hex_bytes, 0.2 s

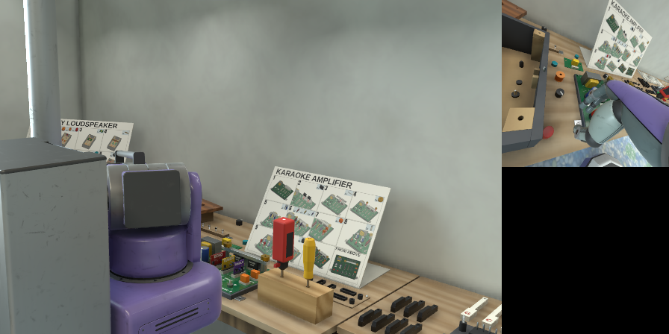R -275 563 1617, -3 99 10, 98 0 22, 32, tips 15 24 122, 24 71 123, 7 71 122, -9 31 77, -18 32 68. Base. Camera 646, 1 21 98, 100 -3 0

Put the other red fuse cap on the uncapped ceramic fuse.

8DE71E822873863525A7E8008008008008008008008008008008008007FB80C811800800800
